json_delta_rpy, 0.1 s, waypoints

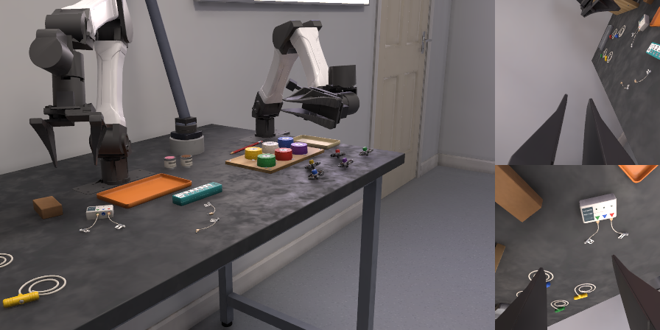R 199 -483 916, 27 -24 -93, 64 77 -2, 69. L 395 -61 982, -9 -99 4, -19 -2 -98, 22. Camera 1032 -981 1165, -61 74 -28, 78 63 -2

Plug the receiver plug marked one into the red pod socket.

{"done": true}
